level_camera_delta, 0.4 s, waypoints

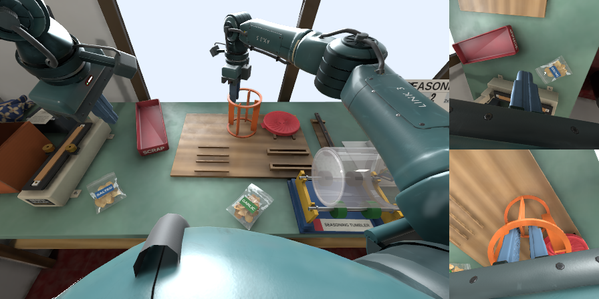R 34 343 554, -1 100 0, 43 0 90, 14. L -231 223 289, -9 94 33, -20 30 -93, 0. Base. Head -15 48. Camera 479, 0 74 67, 100 0 0

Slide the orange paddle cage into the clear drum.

R500501500500500500486 L500500500 B500500500
